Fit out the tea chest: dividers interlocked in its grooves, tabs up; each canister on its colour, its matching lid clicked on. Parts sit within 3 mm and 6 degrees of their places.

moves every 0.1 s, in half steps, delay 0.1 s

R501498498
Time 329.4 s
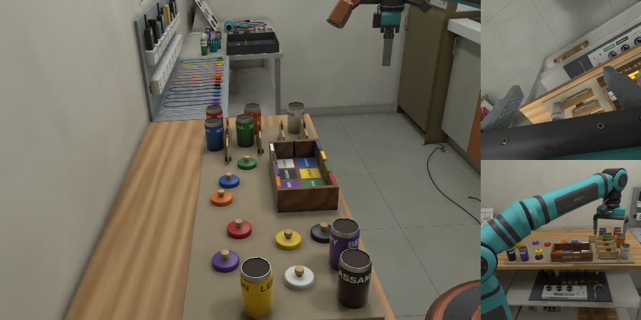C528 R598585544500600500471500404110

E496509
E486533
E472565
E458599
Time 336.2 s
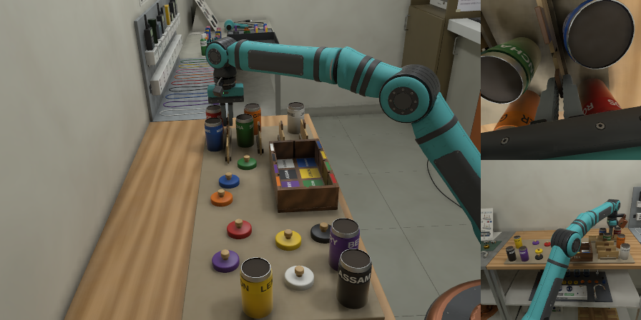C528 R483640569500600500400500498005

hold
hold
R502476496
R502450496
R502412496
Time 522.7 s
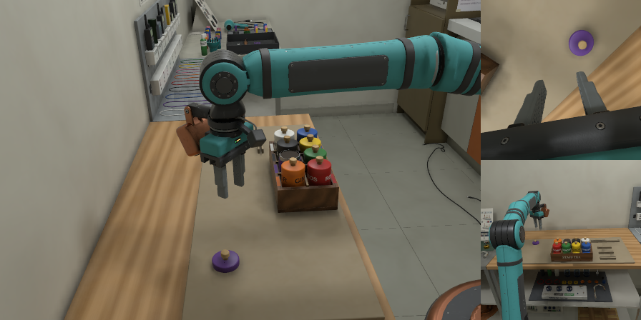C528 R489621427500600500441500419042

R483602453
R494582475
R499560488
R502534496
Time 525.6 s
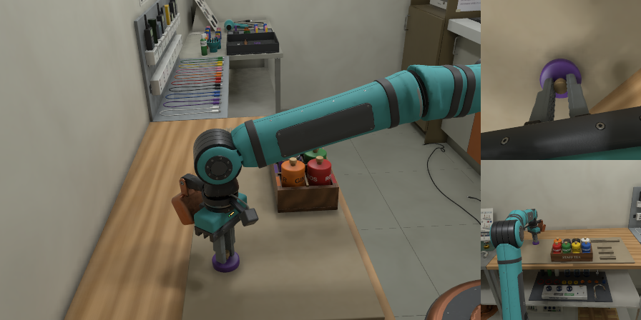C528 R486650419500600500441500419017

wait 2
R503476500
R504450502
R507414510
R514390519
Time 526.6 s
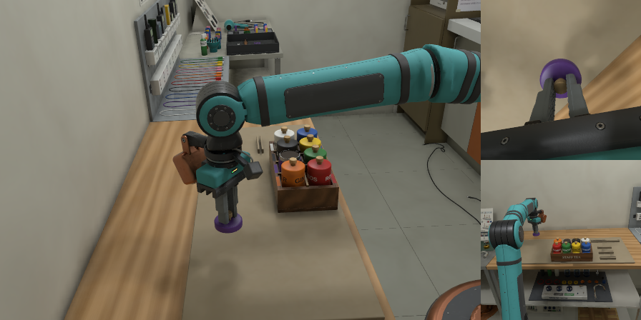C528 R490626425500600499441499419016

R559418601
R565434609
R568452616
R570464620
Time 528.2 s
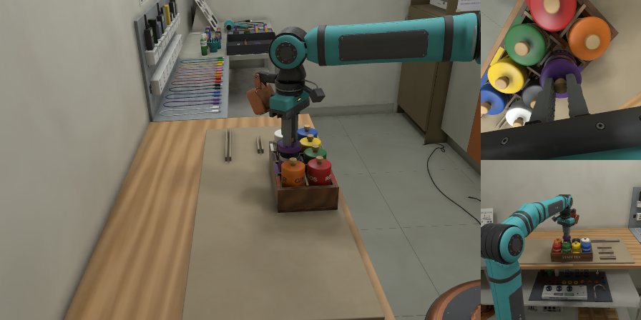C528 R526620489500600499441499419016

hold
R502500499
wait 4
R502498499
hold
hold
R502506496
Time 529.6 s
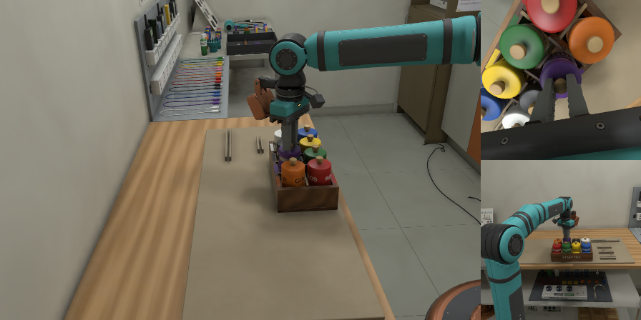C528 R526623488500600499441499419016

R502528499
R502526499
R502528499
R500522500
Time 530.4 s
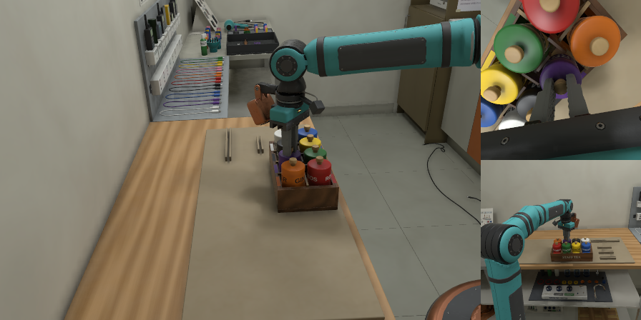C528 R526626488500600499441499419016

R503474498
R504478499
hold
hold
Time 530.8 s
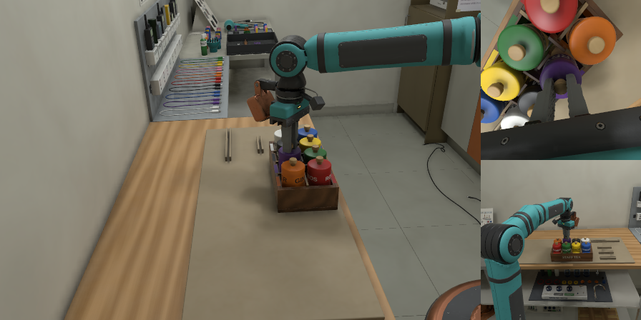C528 R526624488500600499441499419016

hold
hold
R502508499
R502518499
R502522499
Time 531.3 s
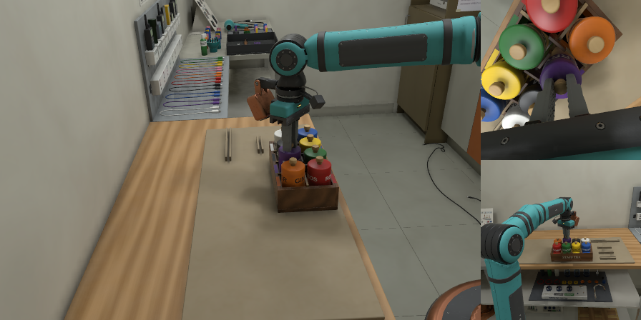C528 R526624488500600499441499419016

R500516500500500500518
hold
hold
hold
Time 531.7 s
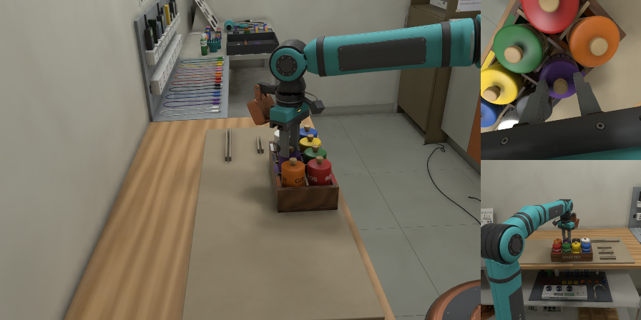C528 R526626488500600499441499419034

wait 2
R503480500
R504454499
R506412498
R510382497500500500540
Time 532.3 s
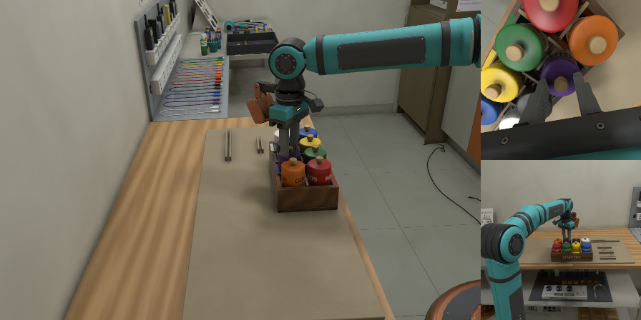C528 R526623488500600499441499419034

R519364499500500500540
R532364499502500499540
R552384499503500500540
R568412498502500499524
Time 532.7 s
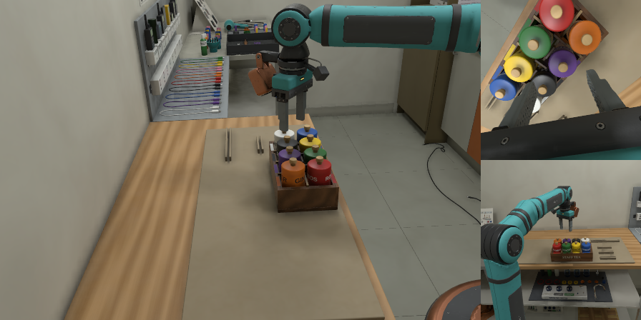C528 R528604488500600499441499419076

R566448496
R555474497500500500500
R533492498
hold
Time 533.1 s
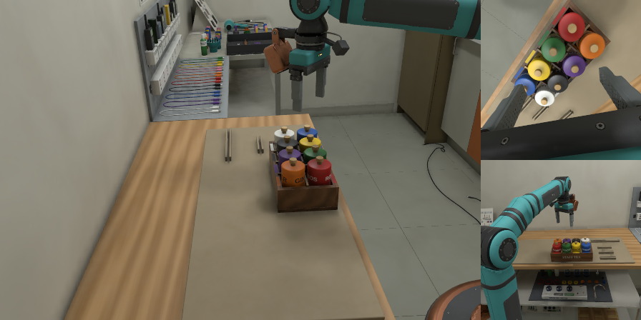C528 R538593488500600500441500419100

hold
hold
hold
hold
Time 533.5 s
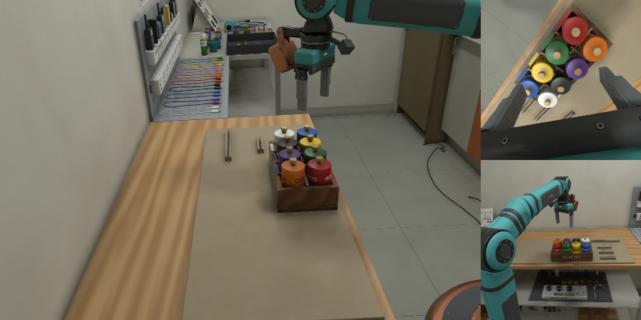C528 R540593488500600500441500419100

R502498499
hold
hold
hold
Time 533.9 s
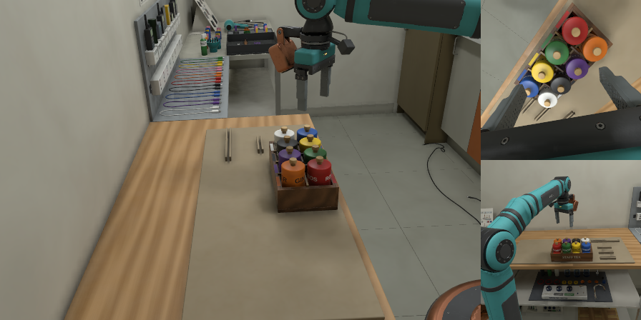C528 R540593488500600500441500419100

hold
hold
hold
hold
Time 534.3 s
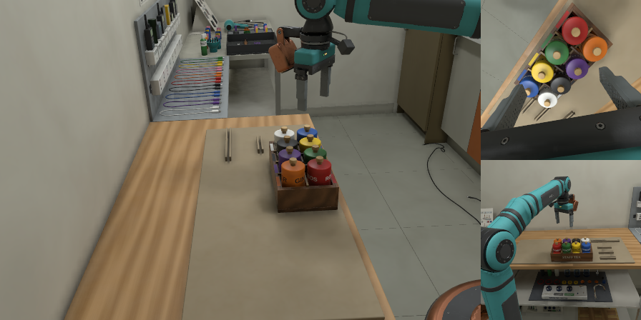C528 R540593488500600500441500419100

done
